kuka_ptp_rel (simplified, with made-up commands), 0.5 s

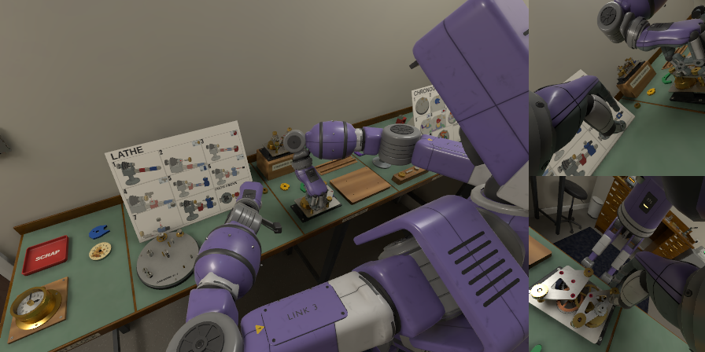R joints 105 -9 -92 46 112 -108 -128, 443 74 77, 0 0 -100, -99 -11 1, 12, tips 15 33 124, 24 60 126, 6 60 126, -10 40 66. L joints 49 84 -43 121 51 -15 23, 494 264 121, 41 -18 -89, -76 47 -44, 11, tips 15 -28 124, 16 -66 125, 7 -44 74, -10 -40 66. Torso joints 447. Base. Camera 1 477 713, 67 -33 -67, -44 -90 0

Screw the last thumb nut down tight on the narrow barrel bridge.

R: PTP_REL {A1 -1.25, A2 11.06, A3 2.79, A4 13.63, A5 4.80, A6 14.75, A7 25.71}
R: GRIP(0.0)
R: SET_thumb({thumb_x 2.0, thumb_y 11.8, thumb_z -4.8})
R: SET_index({index_x -1.6, index_y -5.9, index_z -2.5})
R: SET_middle({middle_x 0.0, middle_y -6.3, middle_z -2.1})
R: SET_ring({ring_x 0.0, ring_y 0.1, ring_z -5.3})
L: PTP_REL {A1 -0.05, A2 0.04, A3 0.08, A4 0.10, A5 -0.19, A6 -0.05, A7 0.21}
